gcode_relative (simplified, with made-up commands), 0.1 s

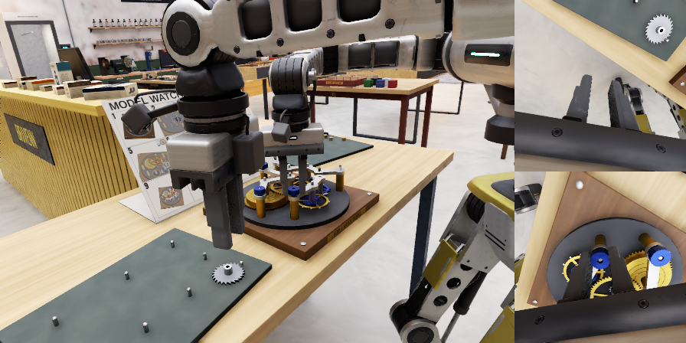R 447 3 97, 0 0 -100, 100 -6 0, 21. L 548 265 167, 0 0 -100, -40 -92 0, 22. Base. Camera 506 600 363, 1 -93 -36, -100 1 -7

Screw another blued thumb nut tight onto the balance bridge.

T1 G91 G1 X0.0 Y0.0 Z0.0 A0.0 B0.0 C-0.2 S0.1
